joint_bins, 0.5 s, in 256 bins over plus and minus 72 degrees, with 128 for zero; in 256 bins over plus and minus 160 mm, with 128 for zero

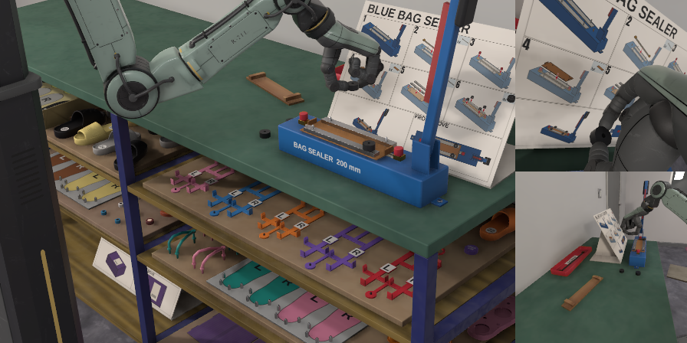R joints 32 7 115 2 -83 -2, 543 -257 137, 5 -2 -100, 87 -48 5, 8, tips 22 36 129, 25 73 131, 8 54 76, -13 52 68. Torso joints 716. Base. Camera -673 -1318 795, 59 66 -46, 73 -68 -5

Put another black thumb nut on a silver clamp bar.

151 133 109 142 140 107 0 128 128 128 128 128 128 128 128 128 128 128 128 128 128 128 128
